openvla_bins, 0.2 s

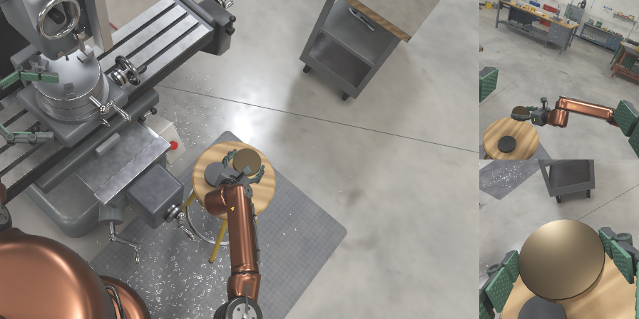R 27 7 1504, 32 -44 84, 86 50 -6, 99. L -389 -111 916, 95 3 31, 11 89 -44, 138. Camera 2225, 16 -39 -91

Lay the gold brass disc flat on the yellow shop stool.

141 150 157 124 127 132 164 128 128 128 128 128 128 255
